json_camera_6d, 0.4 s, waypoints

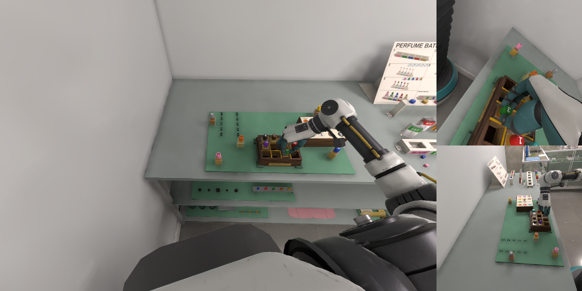R 274 21 720, -1 61 79, -100 -7 3, 12, tips 15 32 125, 24 58 126, 6 59 126, -10 43 56, -22 42 51. Base. Camera 674, 0 -60 -80
{"arm": {"position": [0.274, 0.021, 0.720], "rotation": [-0.075, 0.792, -0.606, -0.997, -0.069, 0.034], "gripper": 0.012, "thumb": [0.015, 0.032, 0.125], "index": [0.024, 0.058, 0.126], "middle": [0.006, 0.059, 0.126], "ring": [-0.010, 0.043, 0.056], "little": [-0.022, 0.042, 0.051]}, "base": [0.000, 0.000, 0.000]}

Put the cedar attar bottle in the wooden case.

{"arm": {"position": [0.274, 0.021, 0.720], "rotation": [-0.075, 0.799, -0.596, -0.997, -0.068, 0.034], "gripper": 0.024, "thumb": [0.015, 0.027, 0.125], "index": [0.024, 0.067, 0.126], "middle": [0.006, 0.066, 0.126], "ring": [-0.010, 0.041, 0.059], "little": [-0.022, 0.040, 0.053]}, "base": [-0.001, -0.001, 0.000]}
